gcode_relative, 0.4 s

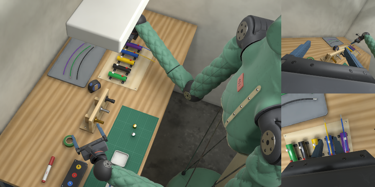R 584 -731 104, 32 -11 -94, -33 -94 0, 34. L 741 -12 254, 44 -89 -11, -88 -45 15, 110. Base. Camera 612 730 1597, -7 -59 -81, -100 -1 9

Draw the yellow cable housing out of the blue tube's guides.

T1 G91 G1 X24.5 Y-5.5 Z-44.9 A0.2 B0.6 C0.0 S33.9
T2 G91 G1 X0.5 Y-0.3 Z-0.4
